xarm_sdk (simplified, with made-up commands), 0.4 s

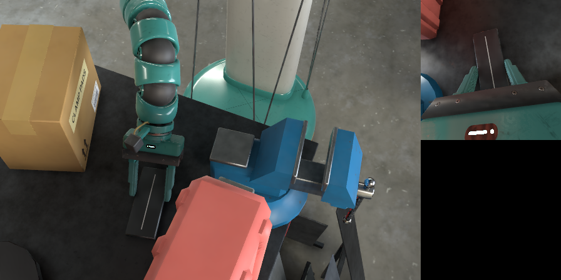R 748 31 16, 63 14 -77, 22 -97 0, 60. Camera 1091 314 973, -45 -20 -87, -39 92 -1
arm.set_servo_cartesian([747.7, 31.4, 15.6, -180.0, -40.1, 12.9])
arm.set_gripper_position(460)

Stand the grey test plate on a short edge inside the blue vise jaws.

arm.set_servo_cartesian([745.2, 34.8, 59.5, -176.5, -38.0, 10.5])
arm.set_gripper_position(383)
